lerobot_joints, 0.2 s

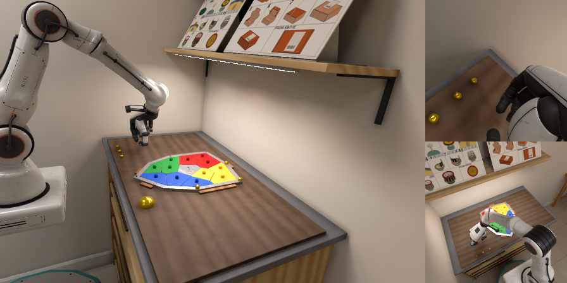R joints -12 15 112 26 71 -134, 488 238 50, 1 3 -100, -18 98 2, 17, tips 24 40 154, 24 95 157, 9 61 105, -14 57 93, -30 55 85. Torso joints 462. Base. Camera 254 -886 482, 46 83 -33, 89 -45 9
{"j1.pos": -12.4, "j2.pos": 15.0, "j3.pos": 111.9, "j4.pos": 26.1, "j5.pos": 70.7, "j6.pos": -133.6, "grip.pos": 12, "thumb_x.pos": 23.9, "thumb_y.pos": 40.0, "thumb_z.pos": 154.4, "index_x.pos": 24.1, "index_y.pos": 94.7, "index_z.pos": 156.6, "middle_x.pos": 8.5, "middle_y.pos": 61.4, "middle_z.pos": 105.4, "ring_x.pos": -13.7, "ring_y.pos": 56.9, "ring_z.pos": 93.4, "little_x.pos": -29.9, "little_y.pos": 55.3, "little_z.pos": 84.9, "t1.pos": 462.0, "forward.pos": 0.0, "left.pos": 0.0, "turn_left.pos": 0.0}

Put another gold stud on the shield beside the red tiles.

{"j1.pos": -18.5, "j2.pos": 13.1, "j3.pos": 115.5, "j4.pos": 27.4, "j5.pos": 70.1, "j6.pos": -135.0, "grip.pos": 12, "thumb_x.pos": 23.8, "thumb_y.pos": 39.7, "thumb_z.pos": 154.3, "index_x.pos": 24.0, "index_y.pos": 94.1, "index_z.pos": 156.5, "middle_x.pos": 8.5, "middle_y.pos": 61.5, "middle_z.pos": 105.7, "ring_x.pos": -13.7, "ring_y.pos": 57.0, "ring_z.pos": 93.4, "little_x.pos": -30.3, "little_y.pos": 55.2, "little_z.pos": 85.0, "t1.pos": 461.9, "forward.pos": -0.1, "left.pos": 0.0, "turn_left.pos": 0.0}
